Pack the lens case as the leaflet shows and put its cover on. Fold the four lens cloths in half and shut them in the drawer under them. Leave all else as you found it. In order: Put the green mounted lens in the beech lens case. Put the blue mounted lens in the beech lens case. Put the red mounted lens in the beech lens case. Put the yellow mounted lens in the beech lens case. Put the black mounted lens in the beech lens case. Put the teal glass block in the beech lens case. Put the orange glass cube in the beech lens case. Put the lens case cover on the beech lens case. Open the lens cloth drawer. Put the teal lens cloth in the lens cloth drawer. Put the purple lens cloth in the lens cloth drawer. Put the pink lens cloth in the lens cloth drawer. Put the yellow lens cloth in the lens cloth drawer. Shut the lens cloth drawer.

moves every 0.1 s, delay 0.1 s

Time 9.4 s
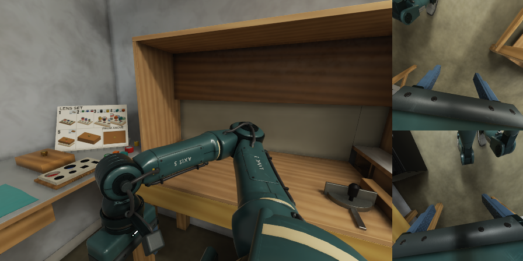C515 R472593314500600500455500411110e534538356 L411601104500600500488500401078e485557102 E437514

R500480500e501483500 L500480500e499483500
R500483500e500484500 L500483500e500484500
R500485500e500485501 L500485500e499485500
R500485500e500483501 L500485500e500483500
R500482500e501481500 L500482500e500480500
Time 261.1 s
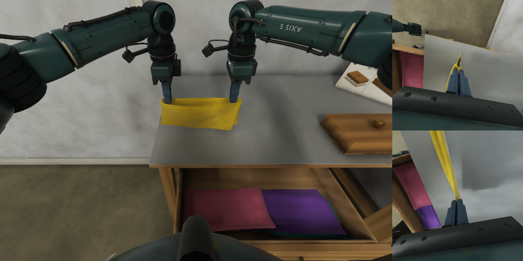C544 R532577362500600500499500600002e582525306 L482577362500600500499500600002e431534308 E500543

R502494495 L501494494
L500498498
hold
hold
hold
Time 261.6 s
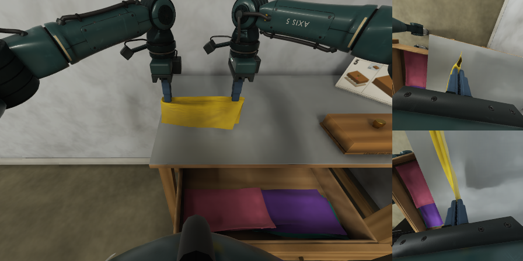C544 R533575361500600500499500600002e584523305 L483575360500600500499500600002e429531308 E500543

hold
hold
hold
hold
hold
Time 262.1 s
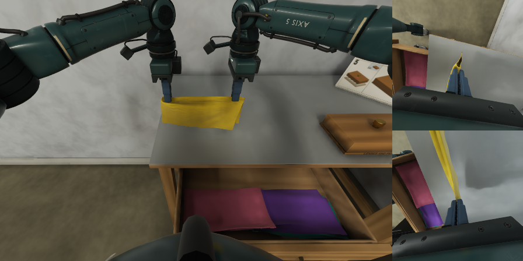C543 R533575361500600500499500600002e584523305 L483575360500600500499500600002e429531308 E500543

R504499493 L503500493
R508499486 L507499485
R510498483 L509498483
R511498482 L509498483
R511499482 L510500482
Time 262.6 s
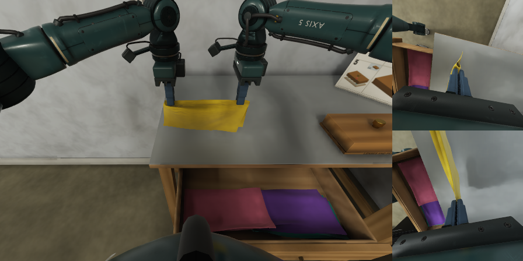C543 R536575355500600500499500600002e589522303 L486575354500600500499500600002e428531307 E500543

R511500481 L511500481
R512500480 L511500480
R512500480 L511500479
R512500480 L511500480
R512500479 L511500480e502496500
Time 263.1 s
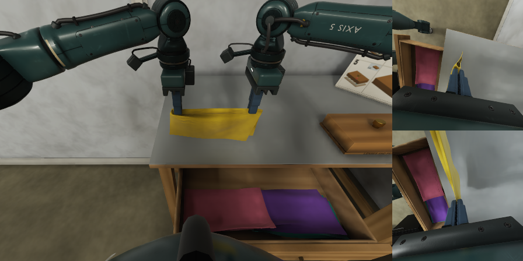C543 R542574344500600500499500600002e600522297 L492574343500600500499500600002e427531307 E500543

R512500480500500499500 L511500479
R512499480 L511500480
R512499480e515497487 L511500480
R512501481 L511501480
R509506482 L508506482
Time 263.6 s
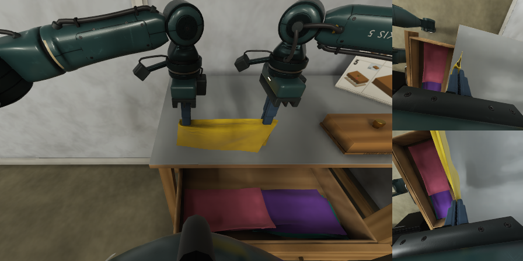C544 R549574333500600500499500600002e610522290 L499575332500600500499500600002e428530307 E500543

R505511484 L504511484
R502513485 L501513485
R502512486 L501512486
R502507492 L501507492
L500503498
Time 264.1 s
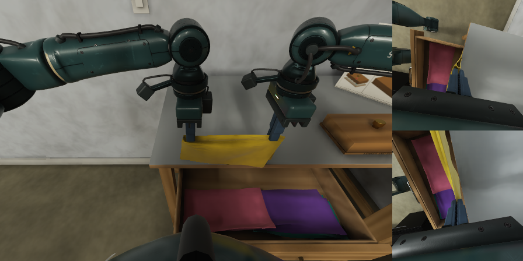C543 R551580324500600500499500600002e615524286 L501580324500600500499500600002e428533308 E500543

R500501500
hold
hold
hold
hold
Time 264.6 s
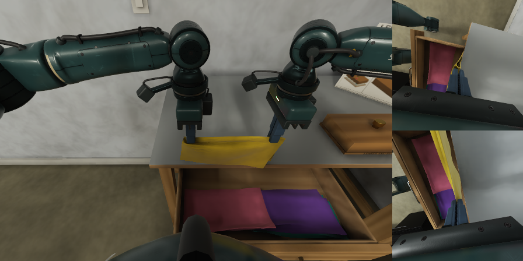C543 R551580324500600500499500600002e616524286 L501580323501600500499500600002e427533308 E500543

hold
hold
hold
hold
hold
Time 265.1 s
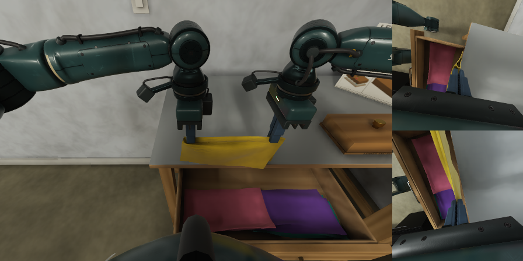C543 R551580324500600500499500600002e616524286 L501580323501600500499500600002e427533308 E500543

hold
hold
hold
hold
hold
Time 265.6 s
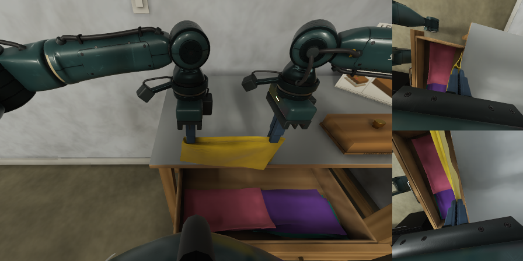C543 R551580324500600500499500600002e616524286 L501580323501600500499500600002e427533308 E500543

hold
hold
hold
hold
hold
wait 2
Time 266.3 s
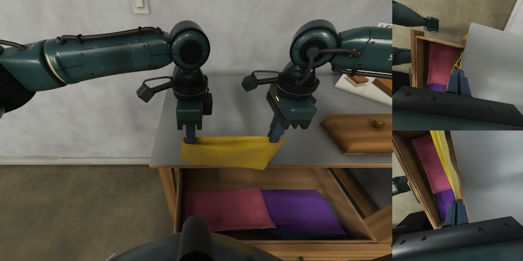C543 R551580324500600500499500600002e616524286 L501580323501600500499500600002e427533308 E500543

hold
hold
R503503500 L502503499500500501500
R505506499 L504506498
R506508498 L505508498
R505509498500499500500 L504509498
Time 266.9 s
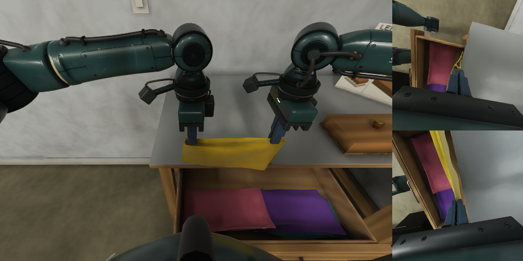C543 R552582324500600500499500600002e617525285 L502582323500600500499500600002e429533308 E500543

R503514499 L502515499
R502521500 L500521500
R501524500 L499524500e501509501
R500524500 L499524500e499507500
R500523500e498506503 L499524500e500510501
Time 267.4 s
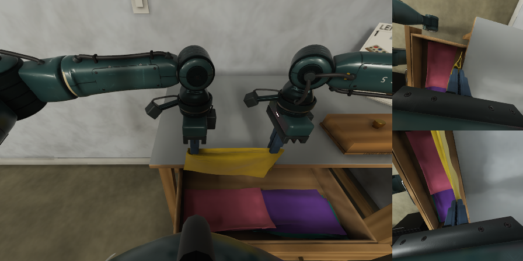C544 R553591323500600500499500600002e618529285 L503591322500600500499500600002e429538309 E500543

R500522500 L499523501
R500518500 L499519500
R501515499 L500515498
R501513498 L499512498
R501512498 L499512498
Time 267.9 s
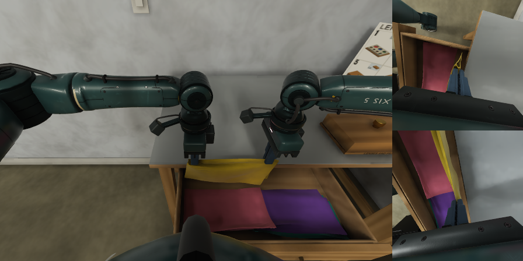C544 R553601322500600500499500600002e618532286 L503601322500600500499500600002e429543309 E500543

R500512498 L499513498
R500512497 L499513497
R500511494 L499511494
R501510490 L499510490
R501510489 L499510489
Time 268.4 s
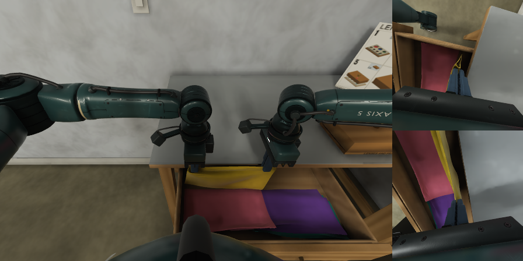C544 R553608320500600500499500600002e618535286 L503608320500600500499500600002e429546309 E500543

R501510489 L499510489
R501510489 L499510489
R500510488 L499510488
R500509489 L499510489
R501508490 L499509490501500500500
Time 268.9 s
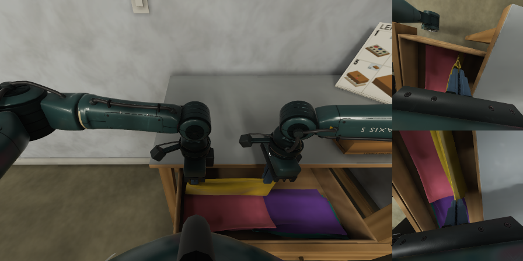C543 R553613314500600500499500600002e620538285 L503613314500600500499500600002e429549308 E500543

R501508491501500500500 L499508491
R500508491e501501499 L499509491501500501500
R501508491501500500500e500500499 L499509491
R501509491 L499509491501500500500
R501508491501500499500 L499508491501500500500
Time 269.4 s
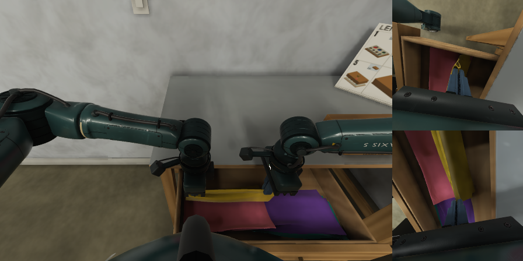C543 R553618309500600501498499600002e621539284 L503618308500600502499498600002e429552308 E500543

R501508491501500499500 L499508491
R501508491501501500500 L500509490501500501500
R500508491501501500500 L499509490
R500508491502500499500 L499508491502500500500
R501507492 L499507492502500500500e501499501
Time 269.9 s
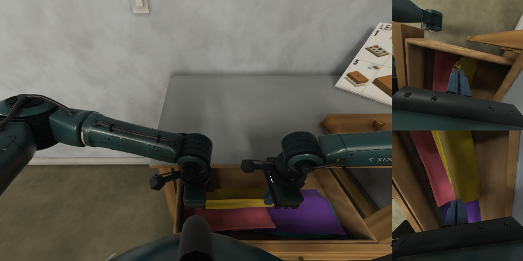C543 R553622304500600503499497600002e622542283 L503623303500600504499496600002e430555308 E500543

R501506492502500500500 L499506493e502499501
R501506492 L500506493501500501500
R501506493502500500500 L499506492502500501500
R501507493 L499506492502500500500
R500507492502500499500 L499507492502500500500
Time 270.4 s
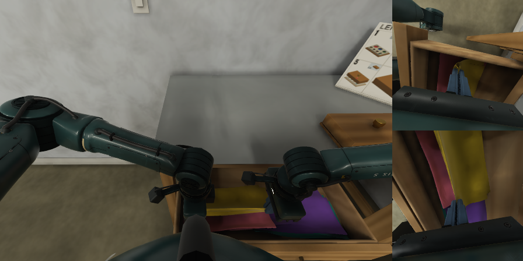C543 R553625299500600507499493600002e623544281 L503626299500600507499493600002e431555308 E500543

R500506492 L499507493
R501505493502500500500 L499506493502500501500
R501505494502500500500 L499506493502500501500
R501506494502500500500 L499506493502500501500
R501505494 L499505494502500500500
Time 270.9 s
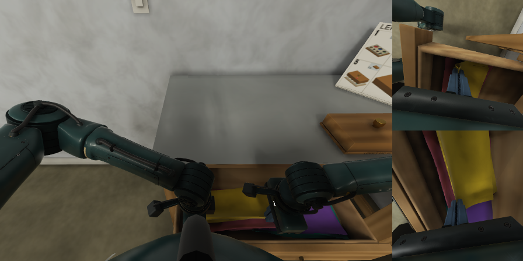C543 R553629295499599510499490599002e623546281 L503629295500599510499490599002e433558308 E500543

R501503496501500499500
hold
L499501500
hold
R501500500500500500517 L499501500500500501516
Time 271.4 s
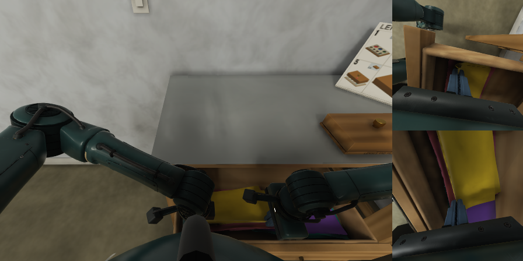C543 R553630293500599512499488599002e623548280 L503630293500599512499488599002e433559308 E500543

hold
R500500501
hold
hold
hold
R500499498 L501498498
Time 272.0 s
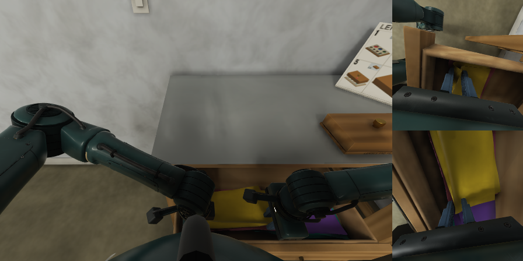C543 R554630293500599512499488599019e623548280 L503630293499599512499488599018e433559308 E500543

R500497496 L500496496499500500500
R500496495499500499500 L500496495
R500496495 L500496495
R500496495499501500500 L500496495499500500500
R500496495 L500495495
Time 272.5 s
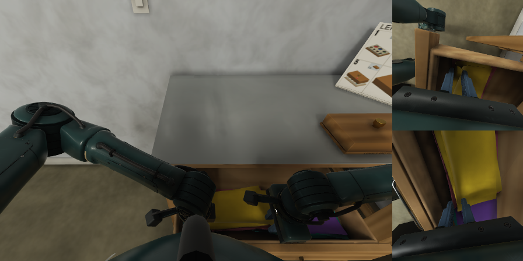C544 R554628291501599511499489599019e624547280 L503628291499599511499489599018e434558308 E500543

R500493497499500500500 L500493497499500500500
R500490499e501490500 L500490499499500500500
R500489499498500500500e502491499 L500489499499500500500
R500488500e502493499 L500488500498500500500
R500481505499500500500e502489497 L500481506e498497499
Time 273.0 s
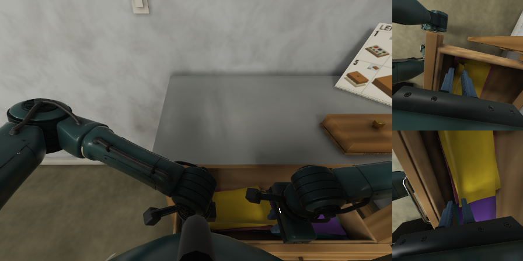C543 R554624290500600508499492600019e624545279 L503624289500600509499491600018e434557309 E500543

R500474511499500500503 L500474511499500500503e496484501
R500471513498500500500 L500472512499500500500
R500471513 L500471513499500500500
R500471512499500500500 L500471513498500500500
R500473512 L500472512
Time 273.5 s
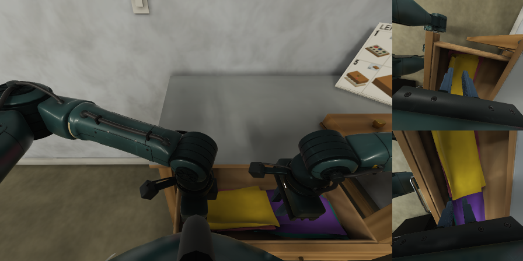C543 R554609296500600506499494600022e625537278 L503609295500600506499494600021e431549309 E500543

R500483508499500499500 L500483507
L500495503
hold
hold
hold
hold
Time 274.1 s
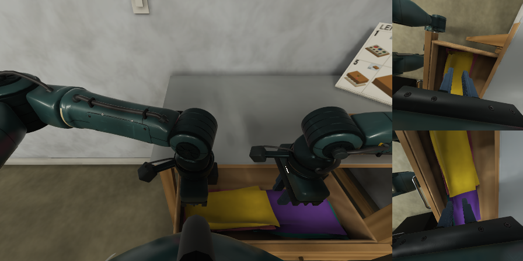C543 R553603298501600505499495600022e625534278 L503603298500600505499495600021e429544309 E500543

hold
R501501500
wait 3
B498499500
B491494500
B482488500
